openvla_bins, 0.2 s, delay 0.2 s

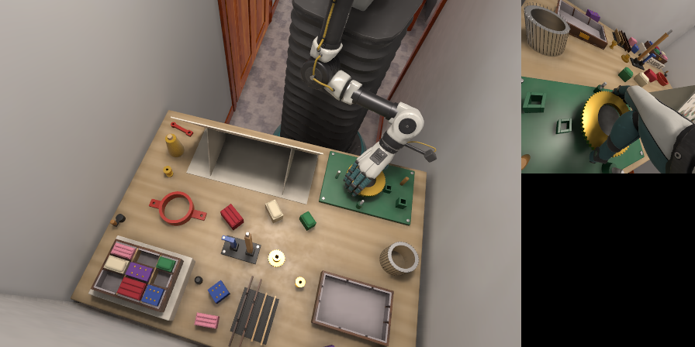R 338 22 993, 0 45 89, -75 59 -30, 96, tips 14 -17 120, 21 113 119, 4 110 124, -13 108 121, -28 105 102. Base. Camera 953, -1 -44 -90

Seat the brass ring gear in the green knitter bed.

128 128 129 128 128 128 255 129 127 128 128 128 128 128 128 128 128 127 128 128 128 128 128 128 128
